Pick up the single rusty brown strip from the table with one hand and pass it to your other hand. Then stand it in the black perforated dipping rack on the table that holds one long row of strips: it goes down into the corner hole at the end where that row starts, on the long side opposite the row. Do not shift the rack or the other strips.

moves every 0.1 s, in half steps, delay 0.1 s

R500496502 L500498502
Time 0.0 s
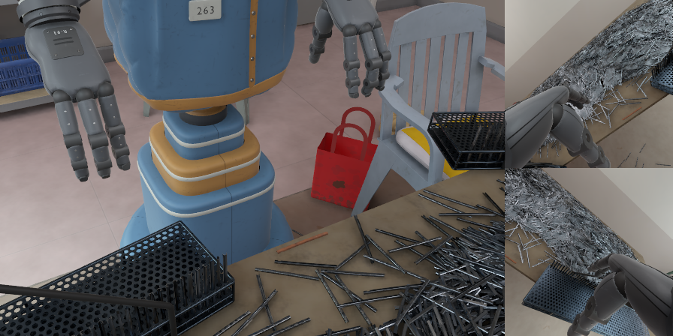C538 R452584369500600500548500412096t517487622i529606624m506607625r482607621e370564412 L532582415500600500452500588096t517513622i529394623m506393625r482393621e591537472

Lm500502500
Lm500519499r501511501
R502498504 L502498504m500544486r504542495
Li500501500m500555464r505563468
Lm500541457r504551449
Lr501523454
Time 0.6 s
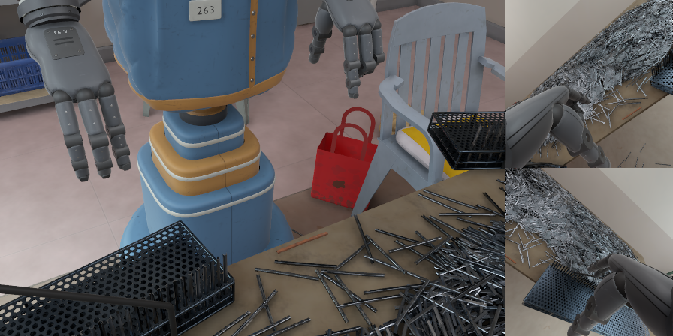C538 R452584369500600500548500412096t517487622i529606624m506607625r482607621e370564412 L532582415500600500452500588073t517513622i529395624m506451592r487457591e591537472

R500496502
Lm500502494r500501494
Lm500500495r500500497
Rm500498500
Rm500481499r501490501
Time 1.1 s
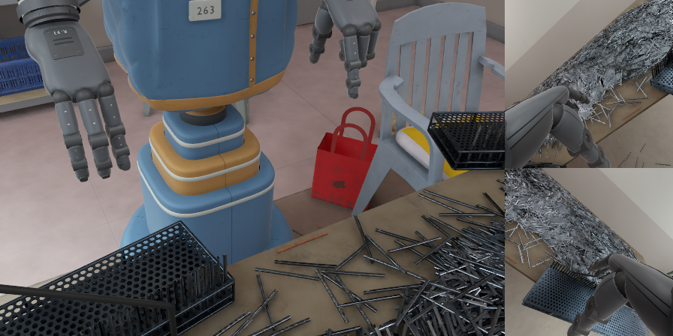C538 R452584369500600500548500412096t517487622i529606624m506607625r482607621e370564412 L532582415500600500452500588071t517513622i529395624m506456576r487460567e591537472

Rm500456486r504458495
Ri500499500m500445464r505437468
Rm500459457r504449448
Rr501477454
hold
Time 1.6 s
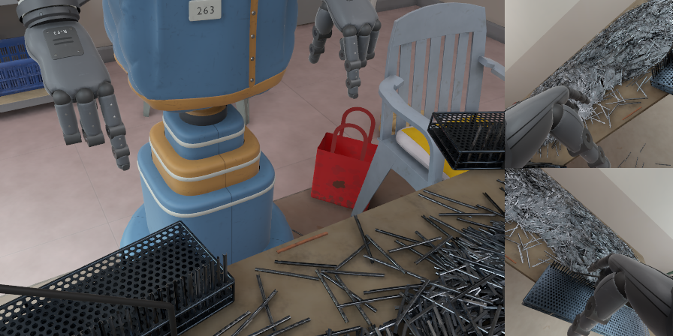C538 R452584369500600500548500412072t517487622i529605624m506546586r487541581e370564412 L532582415500600500452500588071t517513622i529395624m506456575r487460566e591537472

Rm500498494r500500492
Ri500499501m500500495 Li500501501
R504500504t500506502i499489502r500500499 L502502502498500502500t500494502i499511502
R509506509500500498500t500511502i498484500 L504510502496500504500t500489502i499517500
R519516514502500496500t500512501 L508528501492502505500t500488501
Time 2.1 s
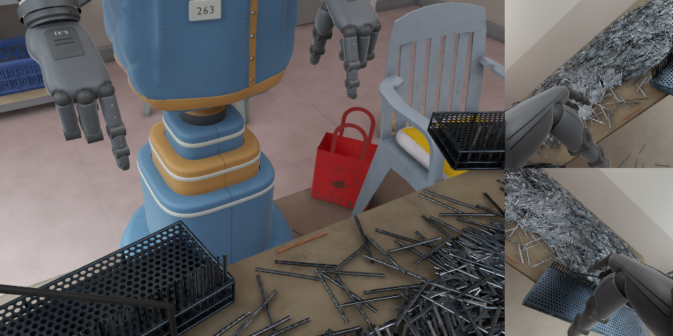C538 R453585370501600500548500412060t517492623i528594625m506544575r487540567e371565411 L532583415499600499452500588060t517508623i528406625m506456575r487460566e591538473

R531526519503500492500t500511499i499490492 L510548499487502509500t500489499i499510492
R542538526505500490500t500510494i499489486 L514566497483502515500t500491494i500510486
R552548531507500489500t500512487i499489486 L518582498479504516500t500488487i499510486
R555554535507500487500t500512486i499490492 L520590498476504518500t500488486i499510492e536576551
R557556535507500485500t500510489i499490497 L518592496474504520500t500489489i499510497e531576557
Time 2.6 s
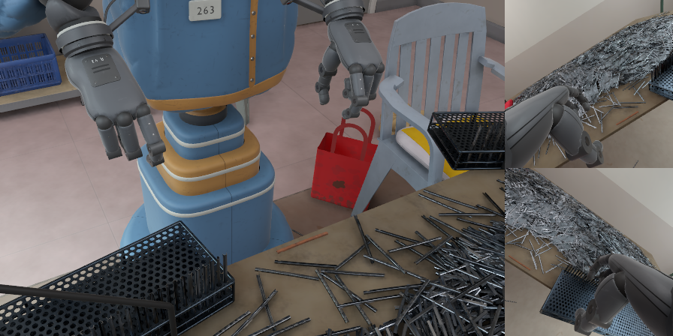C538 R465596376510599506548500412031t517513613i527576609m506544575r487540567e375574411 L536603413486597483454509588031t517488613i527424609m506456575r487460566e600554482

R555552533507500487500t500510495i499489499 L516588495474504518500t500490495i499511500e523576558
R552548531505500488500t500510499i499495500 L516584497477504516500t500490498i500505500e515572556
R540540525505500488500t500511500i499495500 L514570499481504514500t500489500i500505500
R529528518505500492500t500500499i500498499 L512552499487502511500t500499500i500503499
R519516512502500496500t501506497i499490495m500500497r500500498 L506530499491500507500t501495497i499510495m500500497r500500498
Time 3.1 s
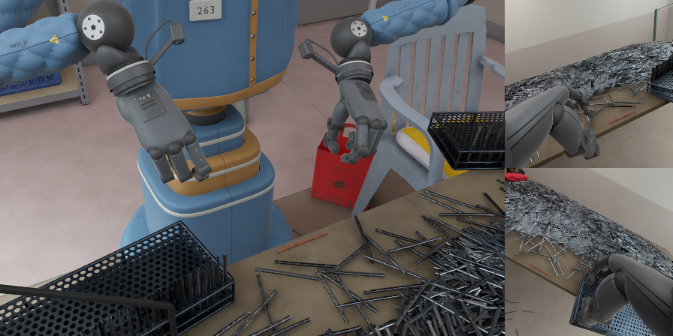C538 R477608383520597511548500412012t517526608i526565609m506544575r487540567e380583412 L539623411472590467456519588012t517474608i526434609m506456575r487460566e603570494

R509508509500500498500t500499500i500498500m500499500r500501500 L504514500t500501500i500502500m500501500r500500501
R504502504t500501501m500500501r500500501 L502504500498500502500t500498500m500500501r500500501
Rt499502501r500500501 L500500500498500500500t499499501
Rt501506498i500495498m500500499r500500499 Lt501493498i500506497m500500499r500500498
Rt502513495i499488494m500500497r500500497 Lt500498500i500499500m500499500r500499500
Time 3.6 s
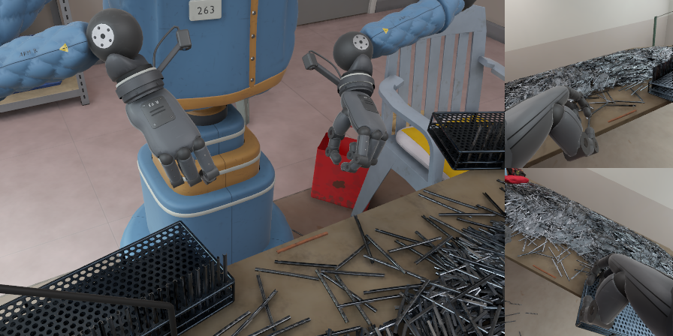C538 R479610384521597512548500412007t517529607i525561608m506544575r487540567e382586412 L539626411470588464455521587007t517471607i525439608m506456575r487460566e603574497

Rt500500501i500502501m500500501r500500501 Li500498501m500500501r500500501
Rt499497502m500500501r500500501 Lm500500501r500500501
L500496502
R498494504 L500494504
Rt500499500
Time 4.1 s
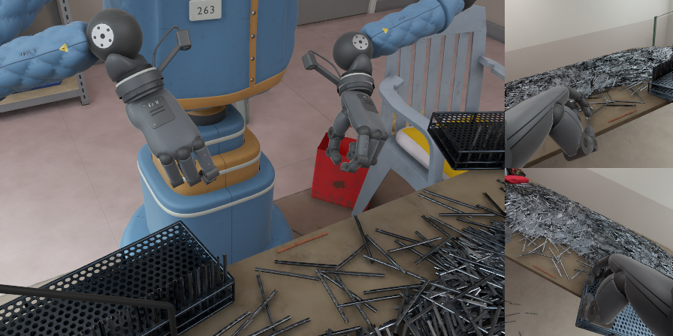C538 R479610384521597512548500412007t517530608i525563609m506544575r487540567e382586412 L539626411470588464455520587007t517470607i525437609m506456575r487460567e604574497

hold
R500496502
hold
L500498500
L497502494502500498500
L491508483506500497500
L483518468512498495500e474492448
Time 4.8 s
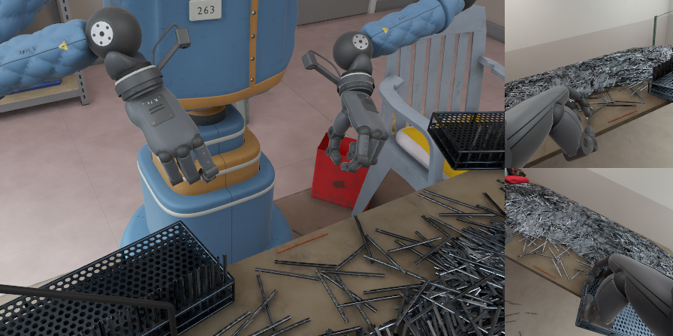C538 R479610385521597512548500412007t517530608i525563609m506544575r487540567e382586412 L539627410471589465455520587007t517470607i525437609m506456575r487460567e602574495

L476528454519498494500
L469536439525498490500
L468542433527498488500
L469544437523498488500
L476546452519498492500
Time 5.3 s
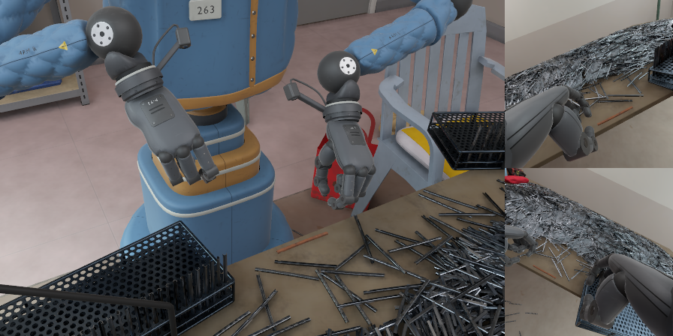C538 R479610384521597512548500412007t517530608i525563609m506544575r487540567e382586412 L532637395479596484455505589007t517470607i525437609m506456575r487460567e587573473

L486544475510498495500e455510466
L495534492
L500520498500500500500
L502510502
hold
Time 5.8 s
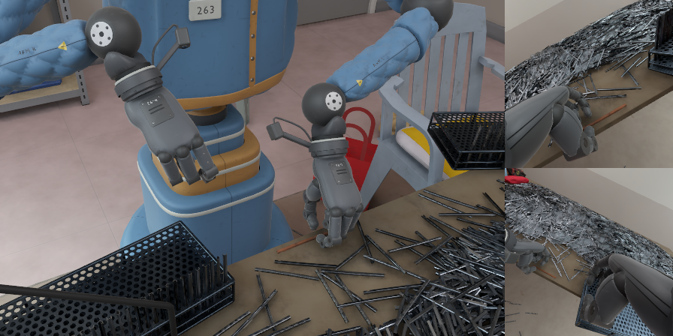C538 R479610385521597512548500412007t517530608i525563609m506544575r487540567e382586412 L529647389482598491454500589007t517470607i525437609m506456575r487460567e580576469

hold
L500498502
hold
Lt500496500i500503500
Lt500494500i500505500
hold
Li500505500
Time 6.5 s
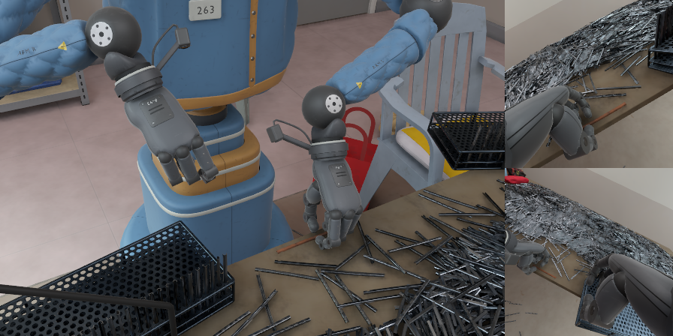C538 R479610385521597512548500412007t517530608i525563609m506544575r487540567e382586412 L529647389482598491454500589003t517467607i525439609m506456575r487460567e580576469

Li500505500
Lt500498500i500505500
Lt500497500i500505500
Lt500497500i500504500
L502494502t500496500
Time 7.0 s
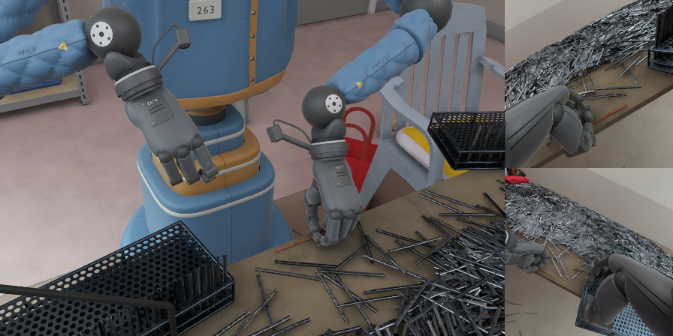C538 R479610385521597512548500412007t517530608i525563609m506544575r487540567e382586412 L529647389482598491454500589000t517463608i524447609m506456575r487460567e580576469

L502490502t500499499i500502498m500500499
L500482502t501497498i500504497m500500497r500500497
L500472502
L500464502498500502500t501496498i500505498m500500497r500500497
R502498502500500498500 L502462500493500511500m500500497r500500497
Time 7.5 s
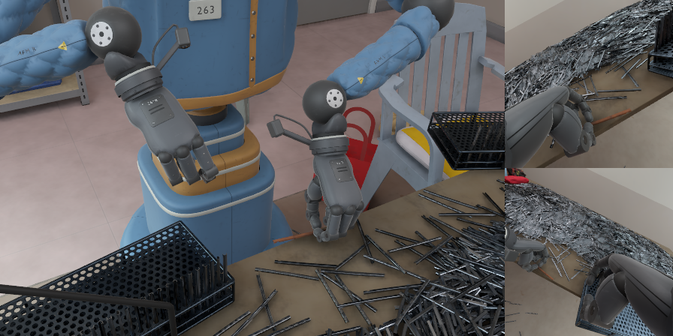C538 R479610385521597512548500412007t517530608i525563609m506544575r487540567e382586412 L529644389482598491454500589000t517463608i524448609m506456573r487460565e581574469

R506498503500502498500 L502464500490500521500i500505497m500500497r500500497
R516498501503506494500 L504472498486500527500m500500497r500500497e532506529
R528498498503510490500 L504480496483500531500e529514533
R540498497503516484500 L502482496483498535500m500500497r500499498e525522536
R552496496506520480500 L502482496481498535500e521526538
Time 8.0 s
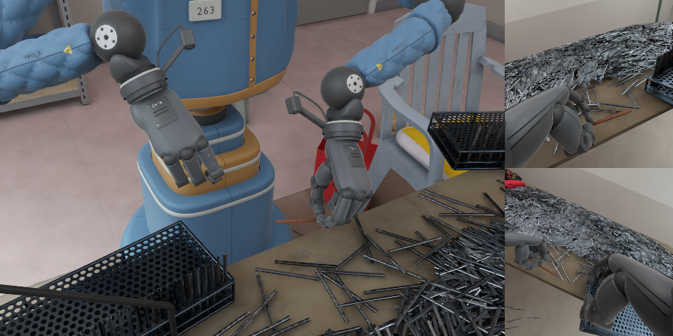C538 R484610384528595512542499409007t517530608i525563609m506544575r487540567e387590412 L529635388461590479454500589000t517463608i524448610m506456568r487460560e589576477

R558498497508522479500 L502482496481500533500
R561500495506524478500 L502482496483500533500m500499498r500499499
R562500497506524476500 L502482496483498535500
R560500497506524476500 L502484496481498533500
R558500497506522478500 L500486496481500533500
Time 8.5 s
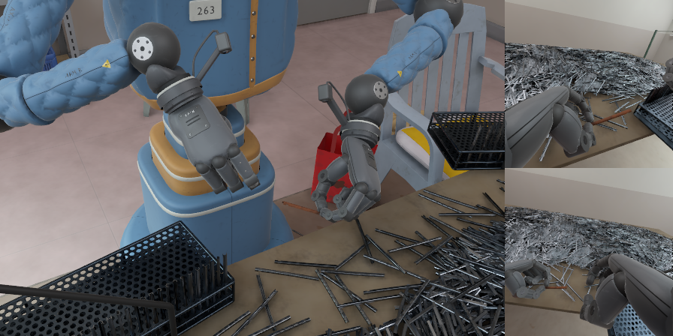C538 R501610382550586510522499402007t517530608i525563609m506544575r487540567e402602414 L529630386436568466453500588000t517463608i524448610m506455565r487458558e592585488

R552500498506520480500 L500486496483500531500
R540498499503516484500 L500488498488498523500
R528498498503512488500 L500490500490498517500
R516498499 L500492500493500511500
R508498501500504496500
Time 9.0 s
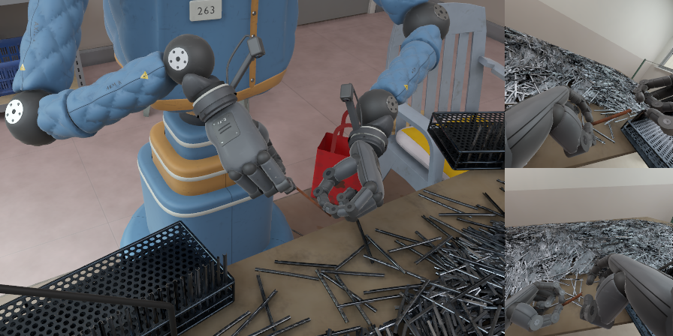C538 R513610381563578505506502400007t517530608i525563609m506544575r487540567e412608417 L529627384423547458452500588000t517463608i524448610m506455565r487458558e591593493

hold
hold
hold
R504502502
R510508505
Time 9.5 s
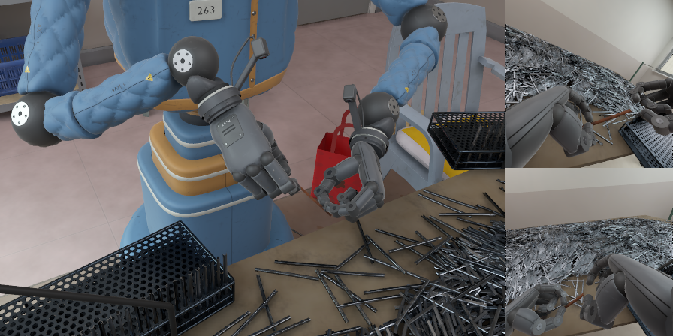C538 R514610381564577504505501400007t517530608i525563609m506544575r487540567e412608418 L529627384422546458452500588000t517463608i524448610m506455565r487458558e591593494

R518518506e512502501
R524524506
R524522506
R517520508
R510512505
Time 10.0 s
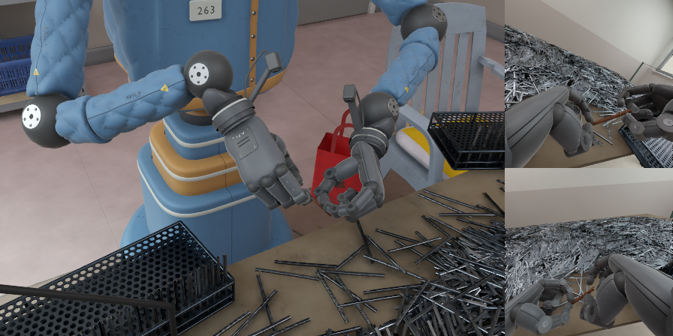C538 R520617382564577504505501400007t517530608i525563609m506544575r487540567e416610420 L529627384422546458452500588000t517463608i524448610m506455565r487458558e590593493

R504506502
R502500502
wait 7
R498498502
hold
hold
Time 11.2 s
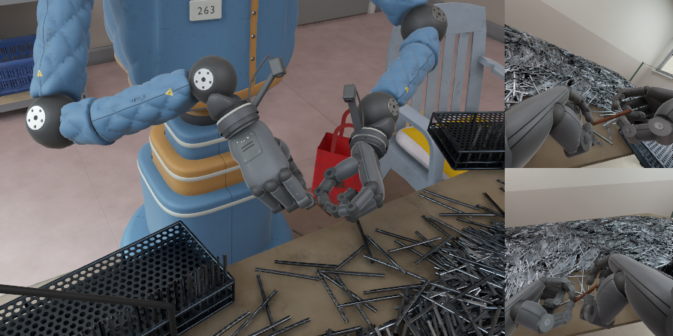C538 R520618382564577504505501400007t517530608i525563609m506544575r487540567e416611420 L529627384422546458452500588000t517463608i524448610m506455565r487458558e590593494

hold
Rt500505500i500495500
hold
Ri500495500
Rt500502500i500495500
Rt500502500i500495500
Rt500502500i500495500
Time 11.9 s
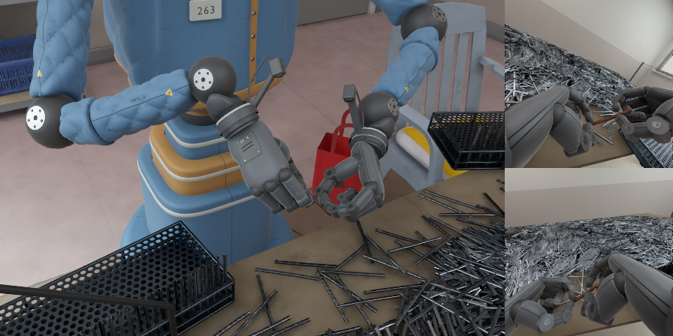C538 R520618382564577504505501400000t517534608i525557609m506544575r487540567e416611420 L529627384422546458452500588000t517463608i524448610m506455565r487458558e590593494

Rt500503500i500495500
Rt500500499i500499499
Rt501502498i500498498m500500499r500500499
Rt501503498i500497497m500500497r500500497
Rt501504498
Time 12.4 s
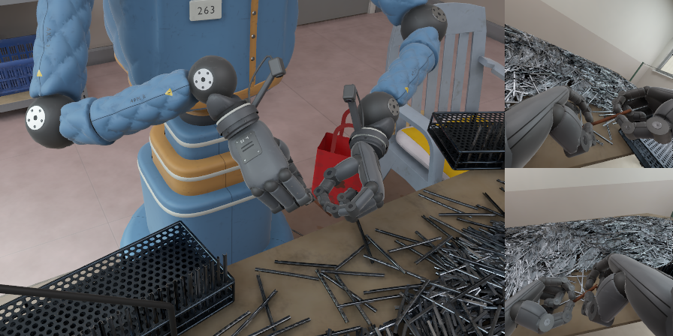C538 R520618382564577504505501400000t517535607i524553609m506544574r487540566e416611420 L529627384422546458452500588000t517463608i524448610m506455565r487458558e590593493

Rm500500497r500500497
Rm500500497r500500497
Rm500500497r500500497
Rm500500497r500500497
Lt501498499i500502499
Rm500500497r500501498 Lt499500500i500501500
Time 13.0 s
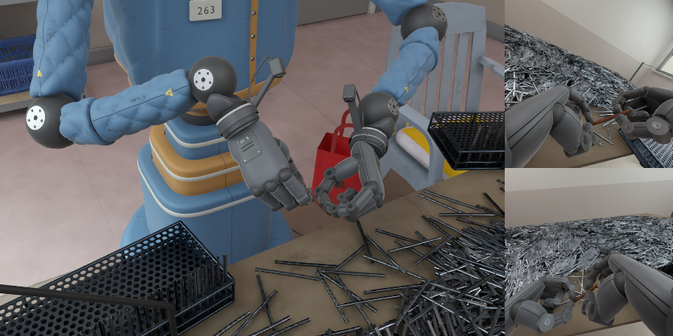C538 R520618382564577504505501400000t517536607i524553608m506544569r487541561e416611420 L529627384422546458452500588000t517463608i524448610m506455565r487458558e590593493

Lt500501500i500499500
Lt500502500i500498500
Lt500503500i500497500
Lt500507500i501490500m500501504r500501504
Lt500505500m500501507r500501505
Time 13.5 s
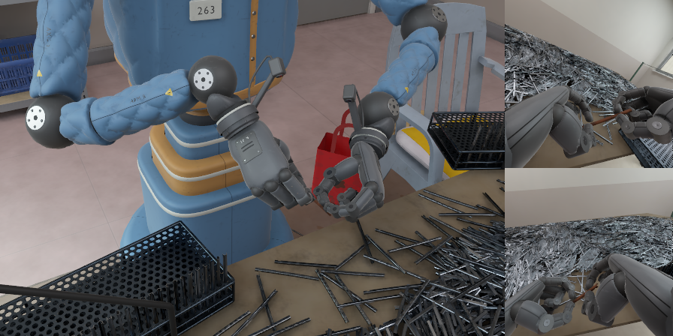C538 R520618382564577504505501400000t517536607i524553608m506544566r487541559e416611420 L529627384422547458452500588000t517465608i525446610m506455565r487458558e590593493

Lt500502500i500494500m500501507r500501505
Lm500500505r500501504
Li500500499m500500503r500501503
R496494500 Lm500500502
R488486501500498502500 L502496502r500500501
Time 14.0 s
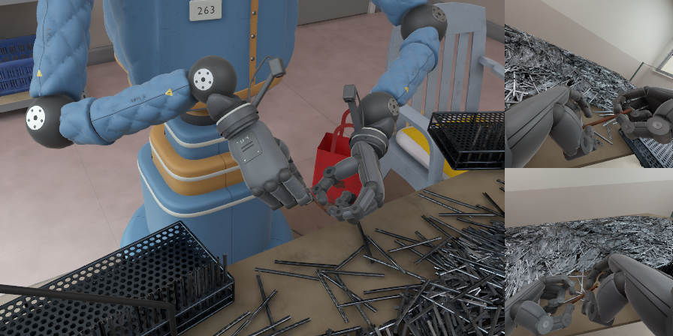C538 R520618382564577504505501400000t517536607i524553608m506544566r487541559e416611420 L529627384422546458452500588005t517469608i525438609m506456573r487460565e590593494

R476480500498496504500 L506496504m500500501r500500501
R462476499493492509500 L509496509
R452476500491484515500 L513494511
R444480499488480521500 L519494514
R440484499486478523500 L523492518
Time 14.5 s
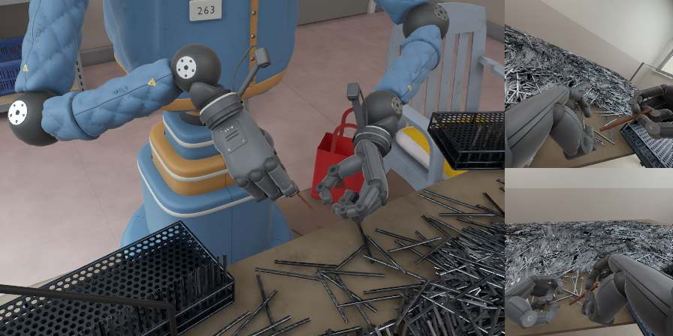C538 R510613382556583505514497401000t517536607i524553608m506544566r487541559e407605416 L531626386422546458452500588005t517469608i525438609m506456575r487460567e593592496

R438484501486476523500 L524492524
R438484501486476525500e444452479 L524492530
R440484501486478525500e447450481 L521492538
R440484501486478523500 L517492542
R440486501486478523500 L512492545
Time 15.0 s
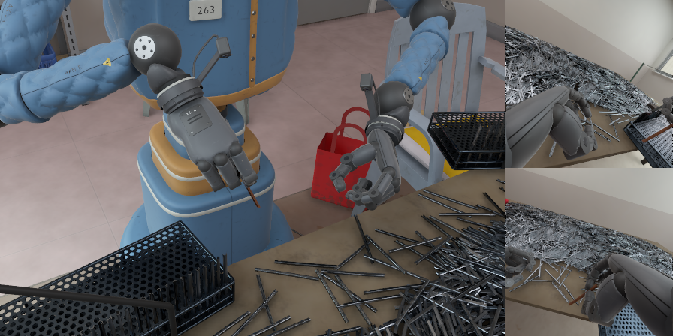C538 R493610381535594503536489408000t517536607i524553608m506544566r487541559e391592411 L538625393422547458452500588005t517469608i525438609m506456575r487460567e598590504

R440486501486476525500 L508492543
R440490503486476525500 L507494541e515494531
R444494503486478523500 L507494535e514492525
R447498506488480521500 L505494531e510494523
R457506504490484517500 L504494524e506496519
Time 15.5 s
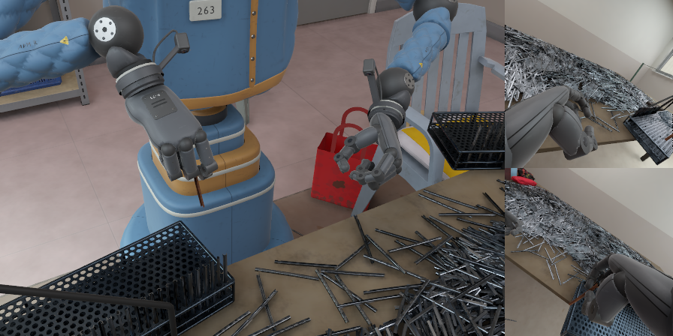C538 R476608381513599495558488419000t517536607i524553608m506544566r487541559e377580412 L540623404422547458452500588005t517469608i525438609m506456575r487460567e602589514

R474518504495490512500 L504496520e505498514
R488524503 L503496514e503498510
R496522502 L503496510e502498504
R498514502498500500500 Le502498502
R500510502 L499498506
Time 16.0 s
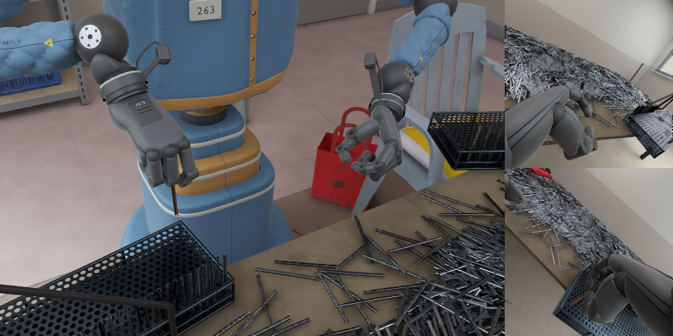C538 R471613381507599492564490424000t517536607i524553608m506544566r487541559e374578414 L541623408422547458452500588005t517469608i525438609m506456575r487460567e603588517

R500506502
hold
hold
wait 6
R500500502
R498504502
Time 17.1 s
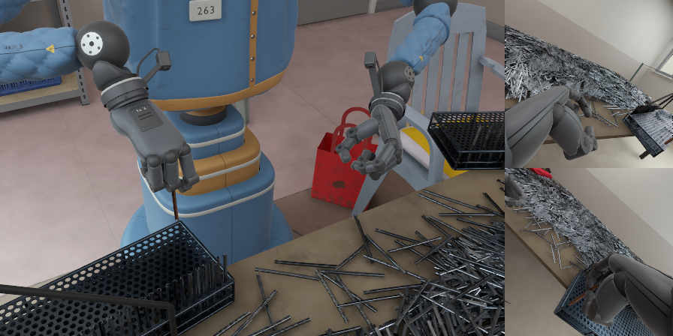C538 R471615381507599492564489424000t517536607i524553608m506544566r487541559e374579415 L541623408422547458452500588005t517469608i525438609m506456575r487460567e603588517

R498506502
R498506502
R500504502
R500504502
R500506502
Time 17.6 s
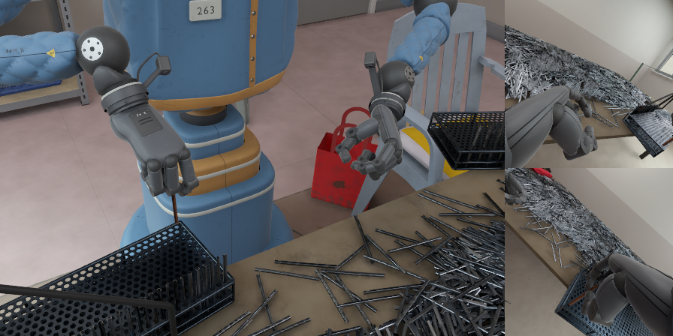C538 R471617381507599492564489424000t517536607i524553608m506544566r487541559e374580415 L541623408422547458452500588005t517469608i525438609m506456575r487460567e603588517

R498506502
R500506502
R500504502
R500502502
hold
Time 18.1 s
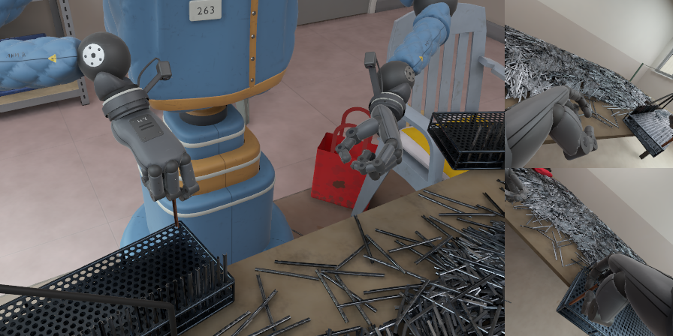C538 R471619381507599492564489424000t517536607i524553608m506544566r487541559e374580416 L541623408422547458452500588005t517469608i525438609m506456575r487460567e603588517

hold
hold
R500504502
R498512502
R498516504t500503499m500501499r500501499
R500516504
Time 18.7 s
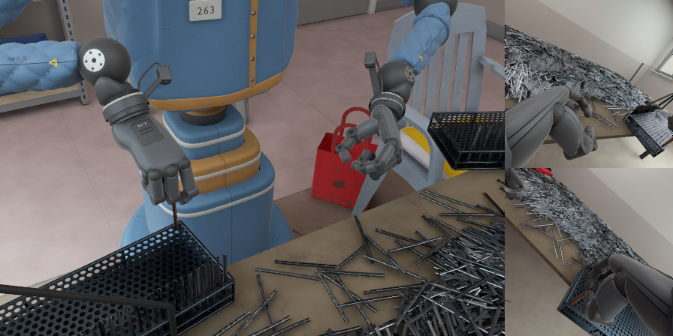C538 R470621381507599492564489424000t517536607i524553608m506544566r487542559e373581416 L541623408422547458452500588005t517469608i525438609m506456575r487460567e603588517

R500514502
R500512500
R500510502
R500508502
R500504502
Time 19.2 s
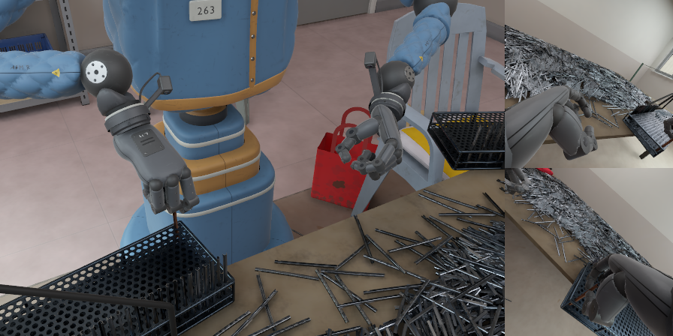C538 R470625382507599492564489424000t517536607i524553608m506545565r487542558e373582417 L541623408422547458452500588005t517469608i525438609m506456575r487460567e603588517

hold
hold
hold
R500502502
R500508502
R500510502
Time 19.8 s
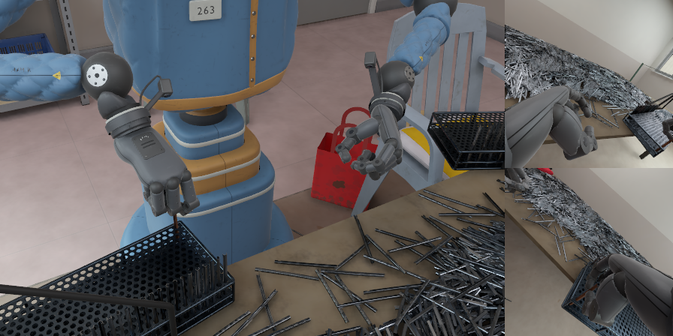C538 R470627382507599492564489424000t517536607i524553608m506545565r487542558e373583418 L541623408422547458452500588005t517469608i525438609m506456575r487460567e603588517

R500508502
R500504502
R500502502
hold
hold
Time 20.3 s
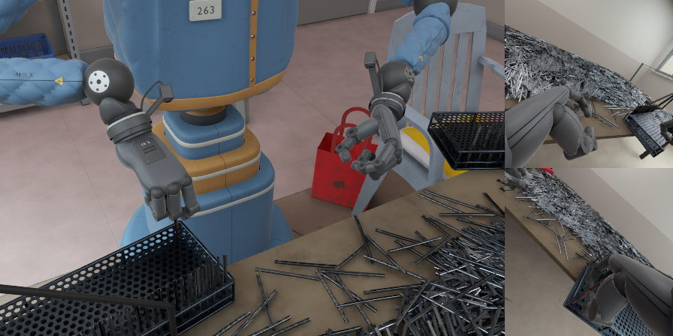C538 R471629382507599492564489424000t517536607i524553608m506545565r487542558e374584418 L541623408422547458452500588005t517469608i525438609m506456575r487460567e603588517

hold
Rt501501500i500498499
Rt501500500i500499500
Rt500499500i500501500
Rt499498500i500502500
Rt499498500i500503500
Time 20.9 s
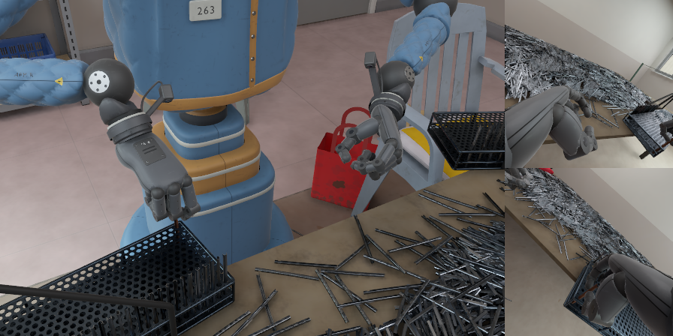C538 R471629382507599492564489424000t517535607i525554609m506545565r487542558e374584418 L541623408422547458452500588005t517469608i525438609m506456575r487460567e603588517

Rt500497500i500503500
Rt501493500i501509500m500499504r500499503
Rt501495500m500499507r500499505
Rm500499507r500499505
Rm500500505r500499505
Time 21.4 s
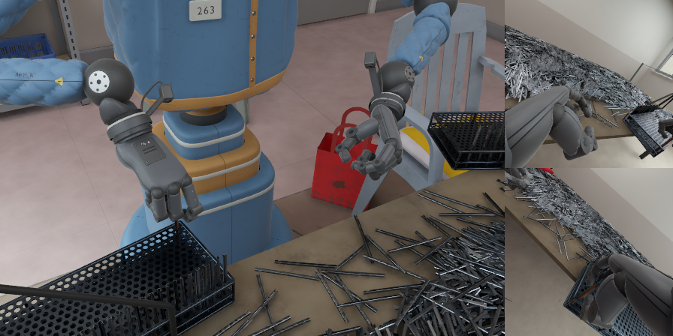C538 R471629382507599492564489424008t517529607i525563609m506544570r487541561e374584418 L541623408422547458452500588005t517469608i525438609m506456575r487460567e603588517

R498492502m500500503r500499504
R498480502m500500502
R498464502
R496448500r500500501
R480436496
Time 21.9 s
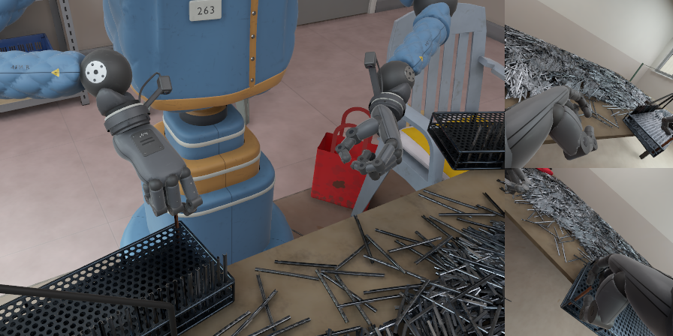C538 R470624382507599492564489424009t517528607i525564609m506543574r487540566e373582417 L541623408422546458452500588005t517469608i525438609m506456575r487460567e603588517

R455434492
R443440489
R447454489
R462468493
R478482496
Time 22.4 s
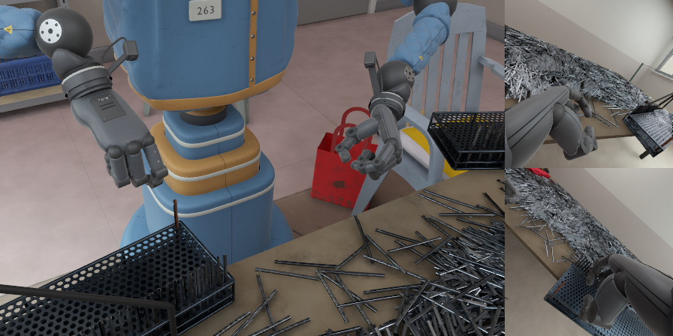C538 R458609379507599491564489424009t517528607i525564609m506543574r487540567e363566419 L541623408422546458452500588005t517469608i525438609m506456575r487460567e603588517

R490490499
hold
hold
hold
hold
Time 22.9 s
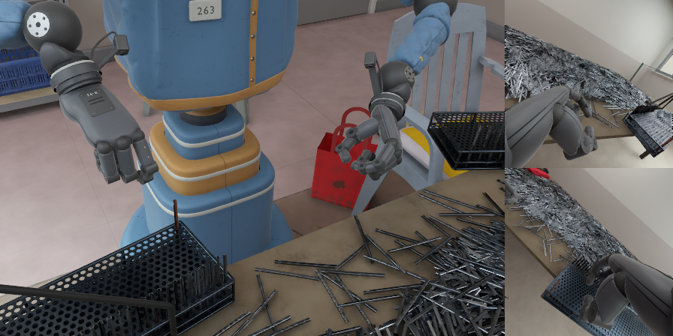C538 R457607378507599492564489424009t517528607i525564609m506543574r487540567e361561421 L541623408422547458452500588005t517469608i525438609m506456575r487460567e603588517

hold
hold
hold
hold
hold
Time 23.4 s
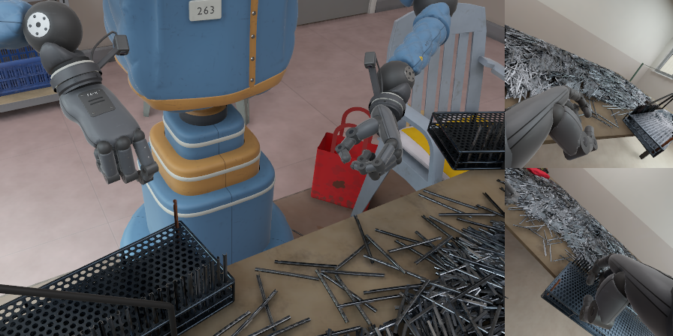C538 R457607378507599492564489424009t517528607i525564609m506543574r487540567e361561421 L541623408422547458452500588005t517469608i525438609m506456575r487460567e603588517

done
